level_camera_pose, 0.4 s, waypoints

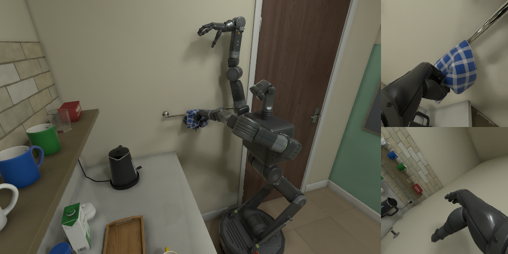R 101 1 1269, -67 74 4, -67 -59 -44, 96, tips 15 -12 123, 21 106 124, 4 106 125, -13 107 122, -28 104 102. L 46 513 1201, -44 83 35, 42 54 -73, 0, tips 15 -38 124, 21 -56 126, 2 -52 127, -13 -49 122, -28 -49 109. Camera 1708, -2 42 91, 100 4 0
R525500567433574504433441456096t500500500i500500500m500500500r500500500l500500500 L512628550456583535542554427000t500500500i500500500m500500500r500500500l500500500

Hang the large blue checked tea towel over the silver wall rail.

L511634553457584534543552426000t507456472i498526487m503517490r501502499l500499500
